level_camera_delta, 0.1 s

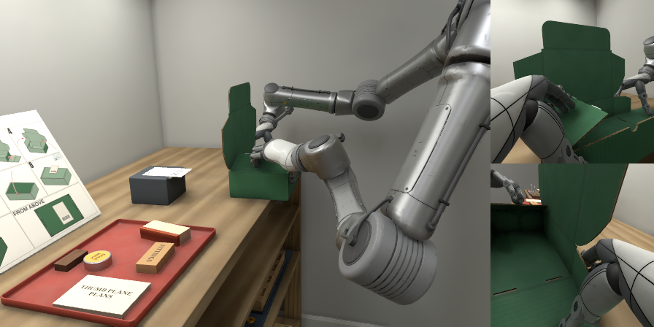R 49 351 1313, 15 88 -45, -84 -13 -53, 104, tips 9 -11 132, 25 114 134, 7 113 136, -11 113 131. L 73 291 1029, -8 68 73, 79 49 -37, 84, tips 10 1 134, 25 -99 136, 7 -100 136, -12 -98 131. Base. Camera 1226, -1 26 97, 100 4 0

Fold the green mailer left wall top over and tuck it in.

R502516496495495507489t504525505i504493503m500500500r500500500 L501507507488518499497t500497501i500500500m500501500r500503501 B500500500
